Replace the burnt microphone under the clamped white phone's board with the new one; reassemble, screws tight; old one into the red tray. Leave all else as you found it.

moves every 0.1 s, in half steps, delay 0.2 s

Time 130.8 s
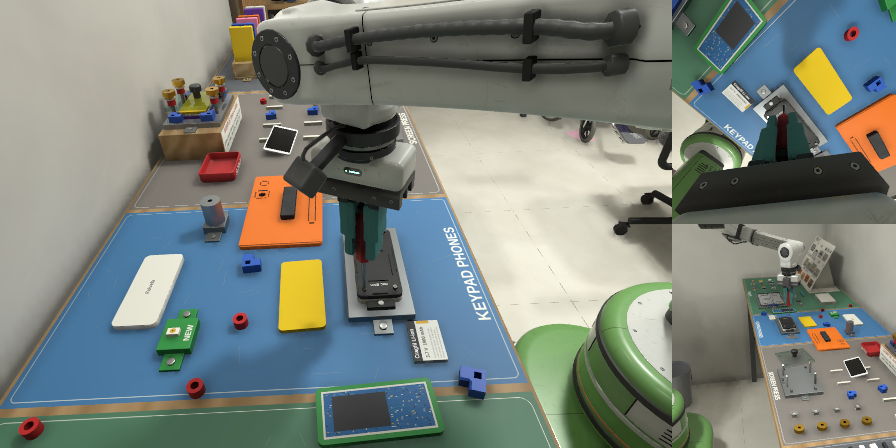C537 R506578341501600500402501522015e565507285

R502502501500376500500
R500502500500376500500
R500502500502376501500
R500502500500376500500
R500502500500376500500
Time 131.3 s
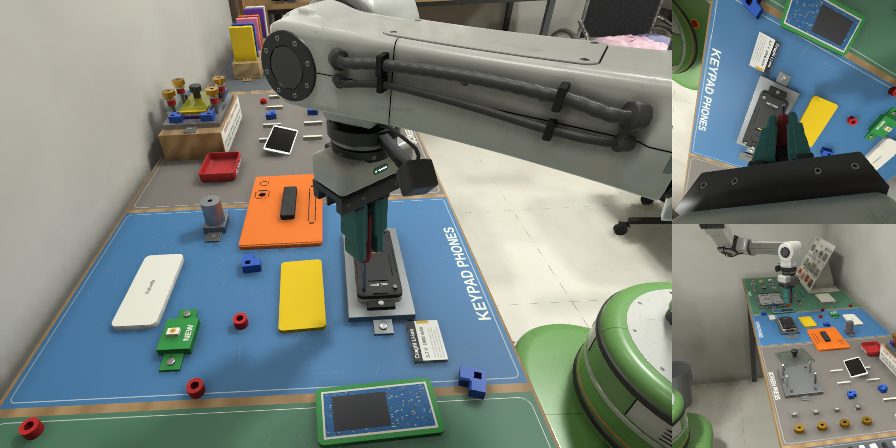C537 R506578341500600500436500423015e572523292

R500502500500376500500
R500502500502376501500
R500502500502378501500
R500502500500378500500
R500502500500378500500e510560561
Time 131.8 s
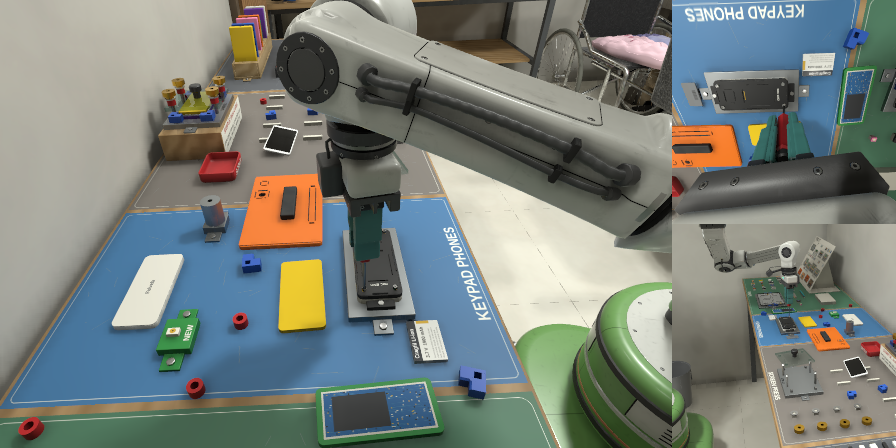C537 R506578341500600500540500408015e577540304

R502502501500376500500e505538541
R500502500500376500500e503516517
R500502500500378500500e502502504
R500500500500386500500e501498498
R500498500500426500500e499494492
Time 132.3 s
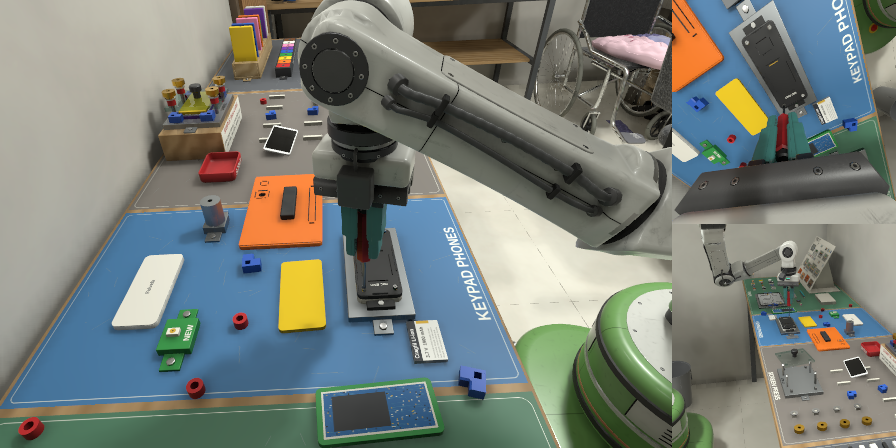C537 R506578341500600500600500494015e578549313

R500492500500470500500e496488485
R500484500e493482480
R499480502e491482481
R500486500e495488486
hold
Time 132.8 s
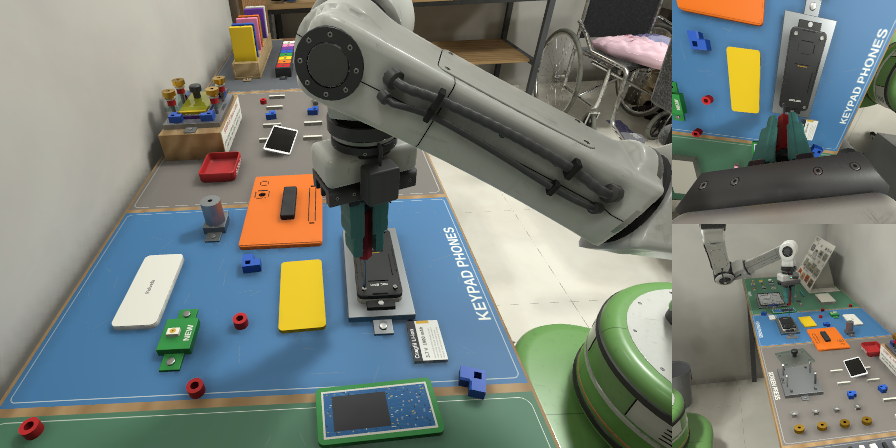C537 R506576341500600500593500538015e577545309

hold
hold
R499488502500502500500e493490490
R494478505500506500500e481478479
R478478516500520500500e458458462
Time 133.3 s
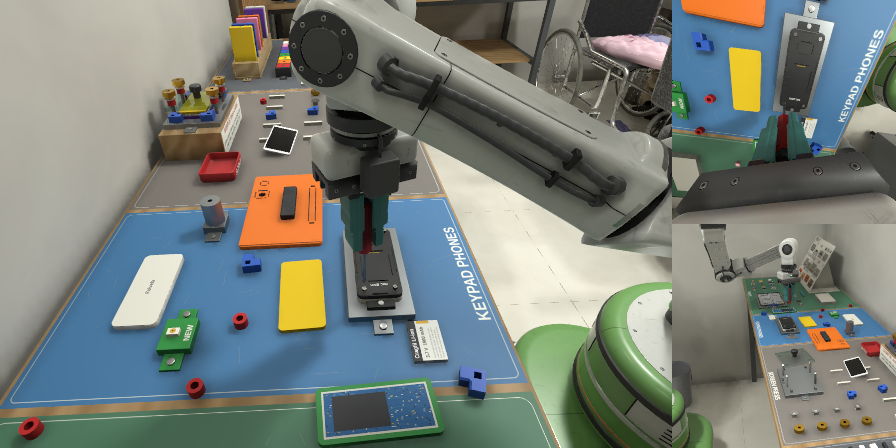C537 R506574341500600500593500537015e576544308

R462482529500536500500e434436452
R441486543500556500500e400406444
R424488556502570501500e375380451
R417488563502578501500e367390479
R414488563502580501500e379426513
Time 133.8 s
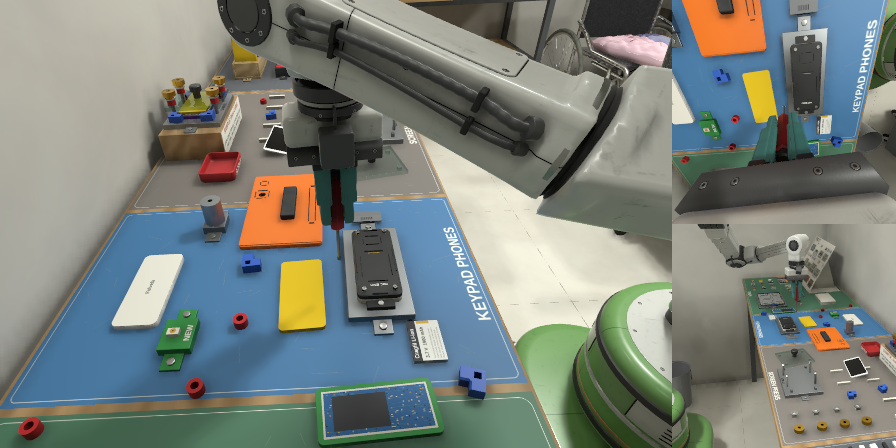C537 R494570350501600500600499499015e555524296

R413490565502582501500e390456536
R410492565502582501500e399466547
R411494564502582501500e405470555
R413498565500582500500e411468561
R413500565500582500500e416470567
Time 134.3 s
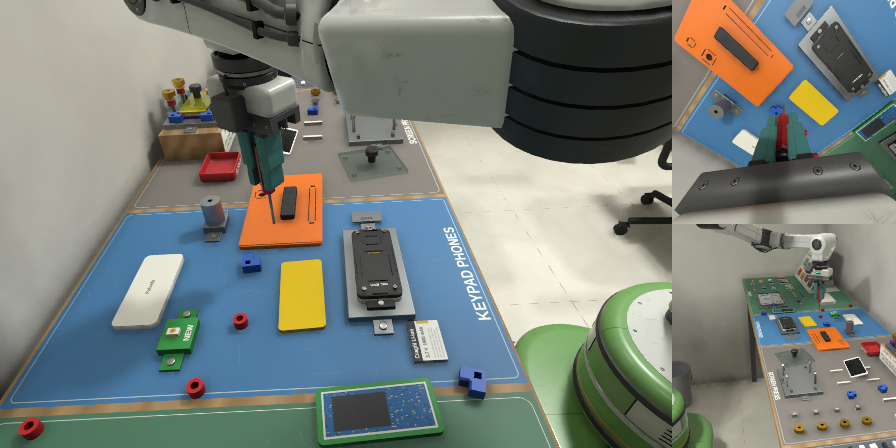C537 R471568366501600500574500433015e526510305

R414500563500580503500e425482572
R423500555500572503500e440490568
R434502546500562503500
R454508533500544500500
R474520518500526500500
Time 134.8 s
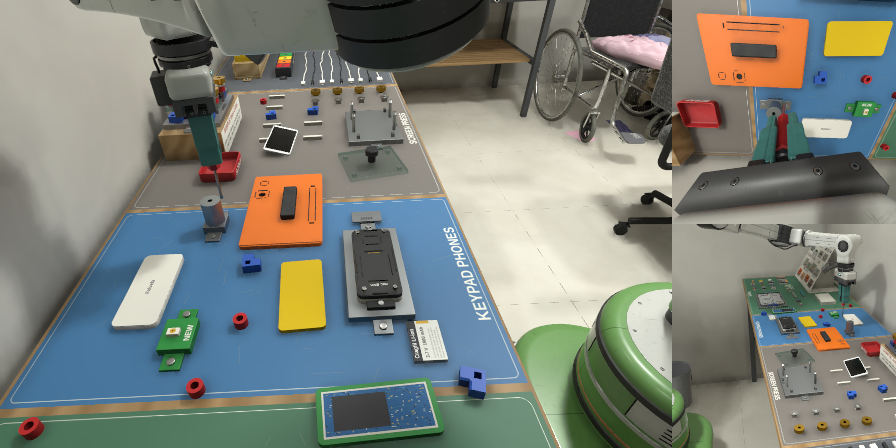C537 R450568382500600500516500401015e507505323

R490528507
R497534500
R500542500
R500548500
R502540501500502500500
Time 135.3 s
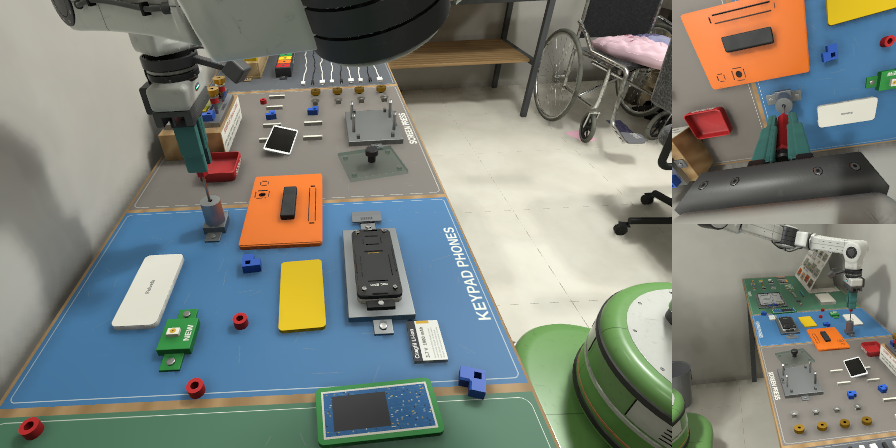C537 R446575384500600500504500400015e506508328

R503524500500502500519
R501512498
hold
hold
hold
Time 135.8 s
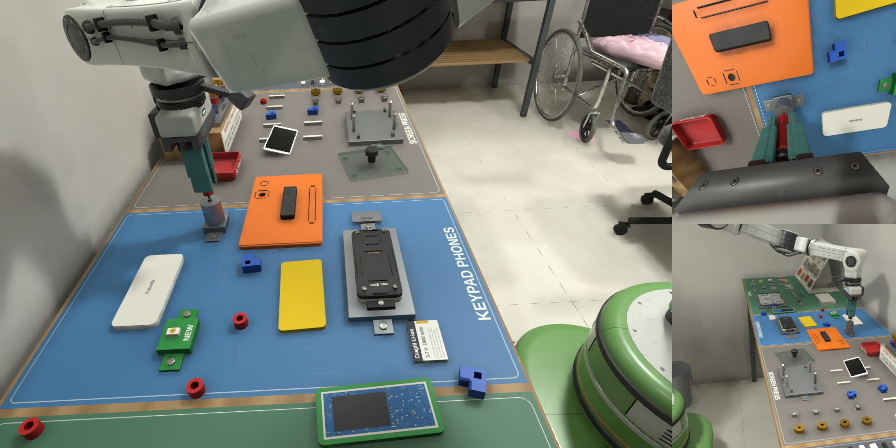C537 R447582384500600500503500400017e507511329

hold
hold
hold
hold
R510498503e501492491
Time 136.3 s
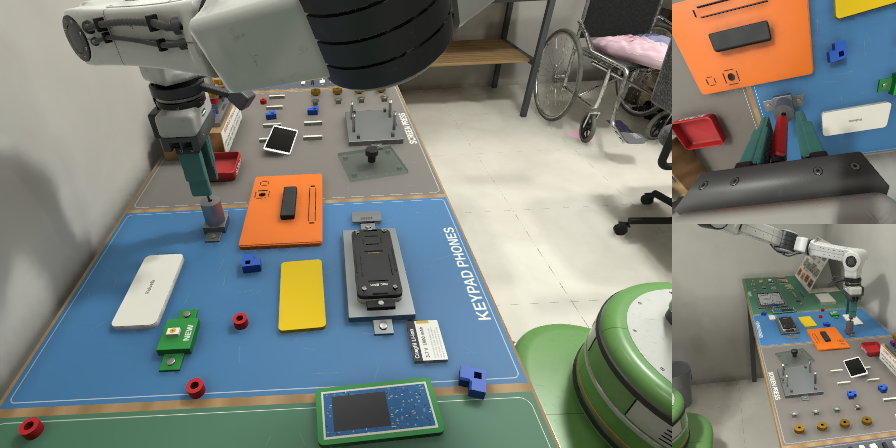C537 R446582384500600500504500400034e507511329

R523498502e506496485
R546496501
R567498500500496500535
R585500493500484500500
R593502481500468500500e552520446
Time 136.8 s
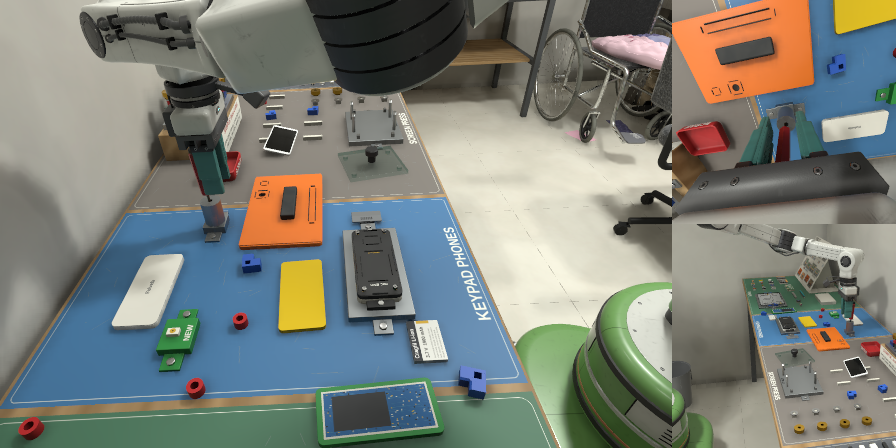C537 R455581385500600500504500400034e510512323

R588506471500452500500
R579508463501442498500
R572510459501436498500
R569510456500434500500e571532460
R569510456498432499500e573530464
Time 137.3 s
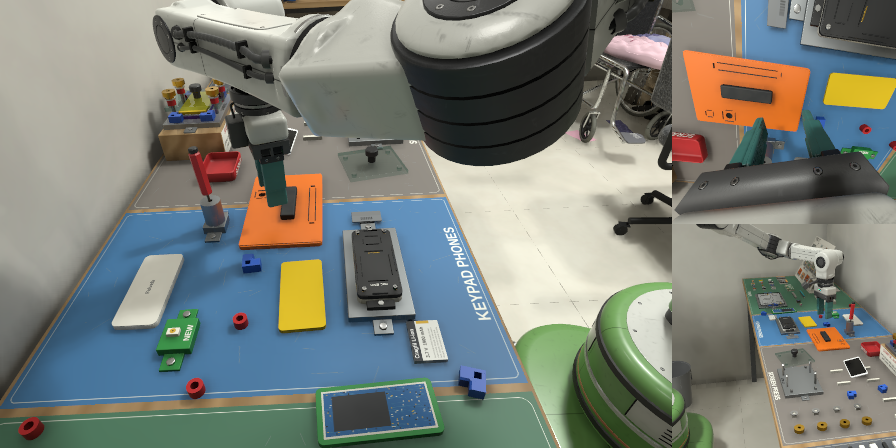C537 R477583377499600501546501411059e526520310

R568510458500432497500e578532468
R568512458501434498500e584534473
R568512458500434500500e589534476
R568510458498434499500e593532481
R567510460498436499500e594530487
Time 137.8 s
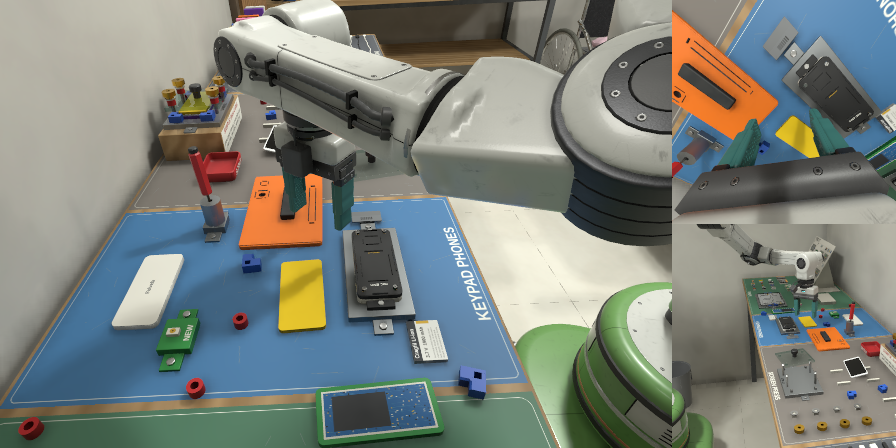C537 R495586365500600500588501453069e548528302

R560508462500442500500e588524492
R550508469500450500500e575518496
R534504478501466498500
R522502487501480498500
R510502493498490499500
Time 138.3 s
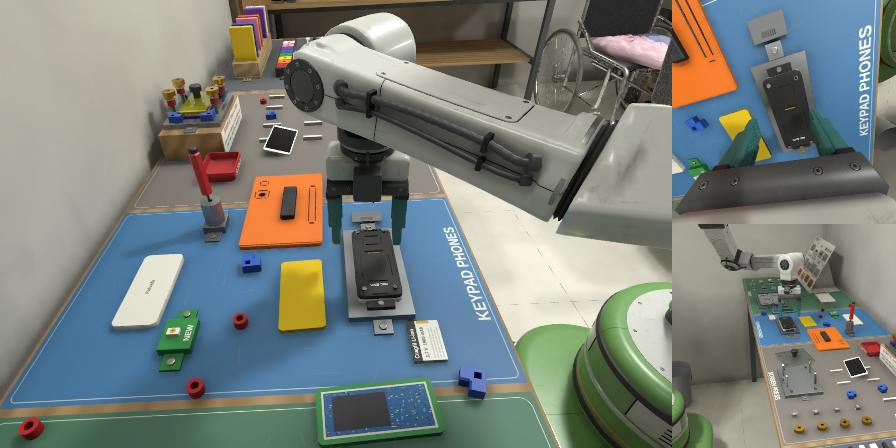C537 R509588357500600500600500499069e569534300

hold
hold
hold
R500508500
R500516500
R500528500
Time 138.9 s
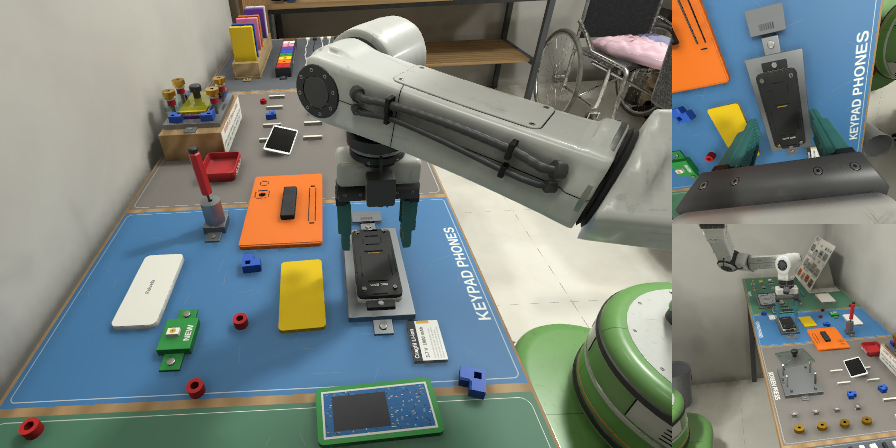C537 R510588356500600500600500504069e571535300

R500534500
R500530500
R500522500
hold
hold
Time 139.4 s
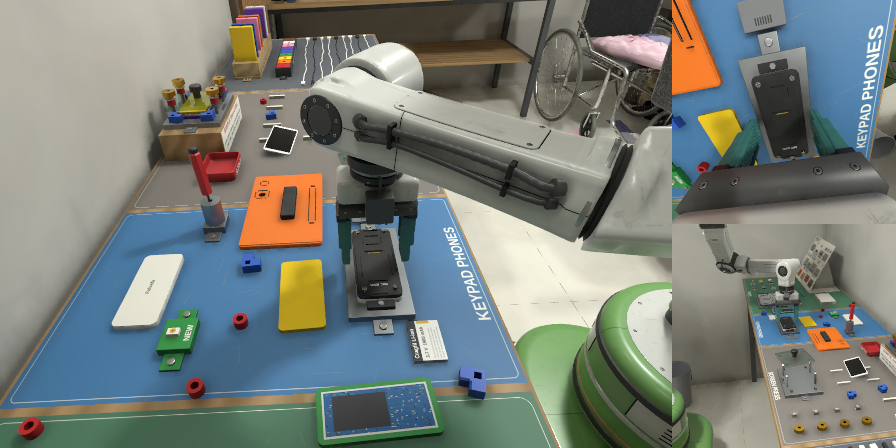C537 R510596356500600500600500504069e573537301

R500500500
R500500500500500500460
R500500500500500500460
R500498500500500500460
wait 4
R500500500500500500460
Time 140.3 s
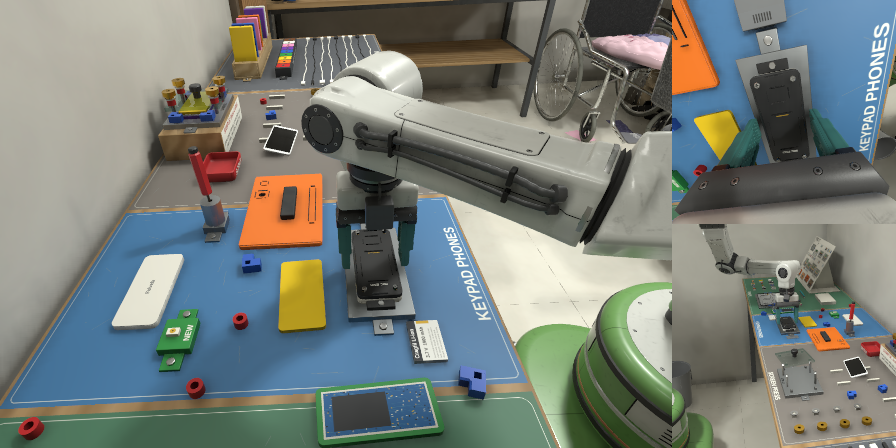C537 R510597356500600500600500504064e573537301

R500500500500500500490
R500500500500500500490
R500500500500500500490
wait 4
R500496500
R500490500
R500486500
R500482500
R500480500
hold
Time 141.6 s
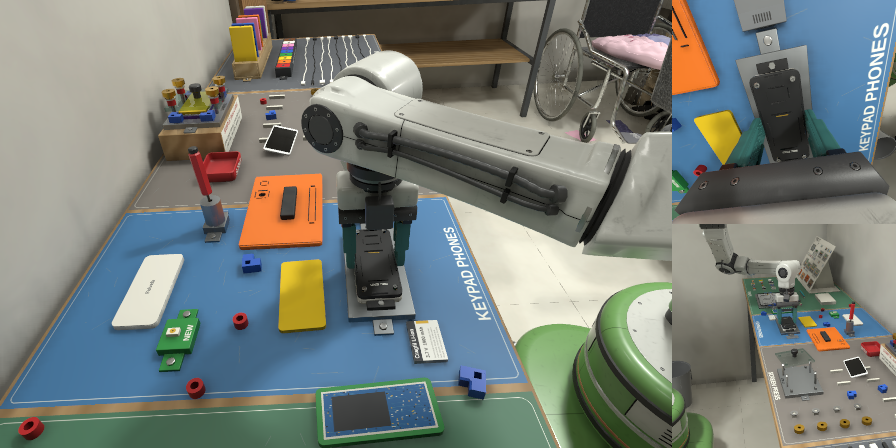C537 R510595356500600500600500504057e572536301

hold
hold
R500490500
R502480501
R502476501
R500478500
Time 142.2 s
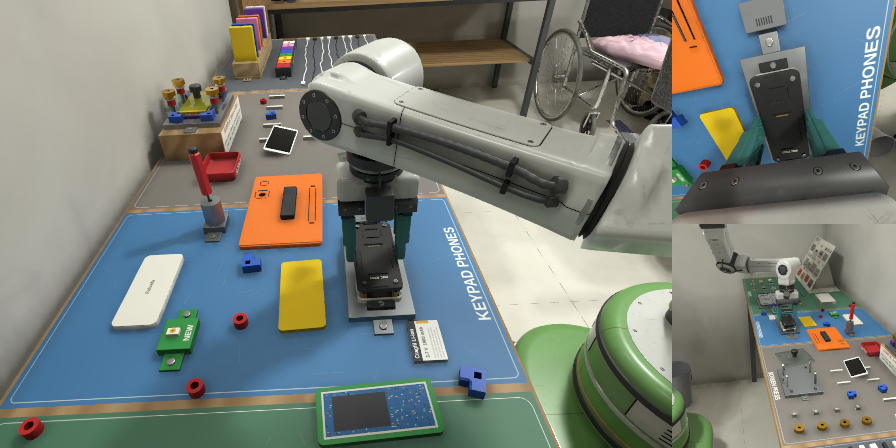C537 R510592356500600500600500504057e572536301

R500486500
hold
hold
hold
R504498508
R511498518
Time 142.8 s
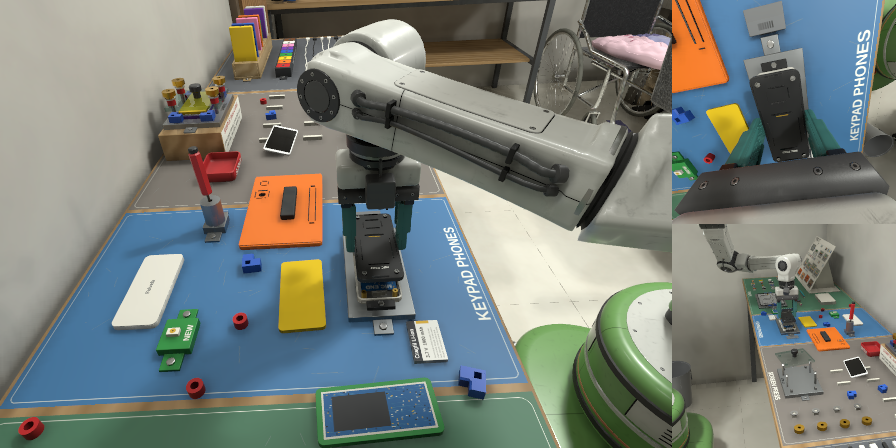C537 R510589356500600500600500504057e571535300

R524500535e498508506
R536500549e497514510
R548500567e496524519
R555500577e493530530
R557500579e491532533
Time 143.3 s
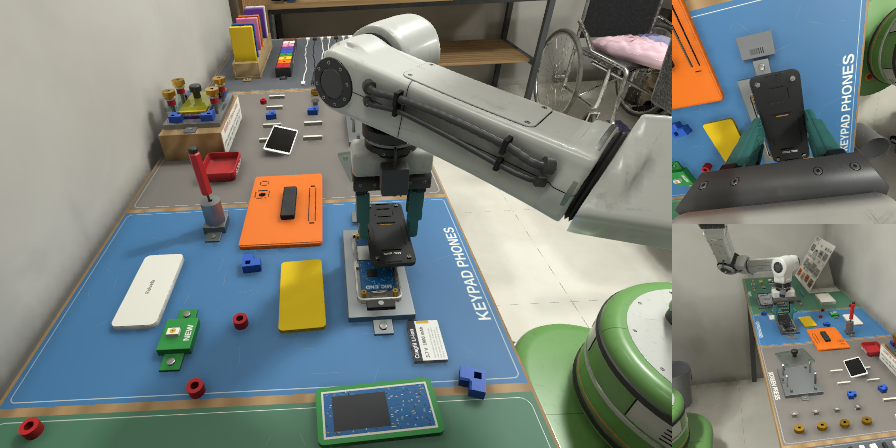C537 R517589366500600500600500504057e571539303

R551506572e491532533
R537520554e496526526
R524534535e503518517
R511544515e508508506
R504546505e510502500
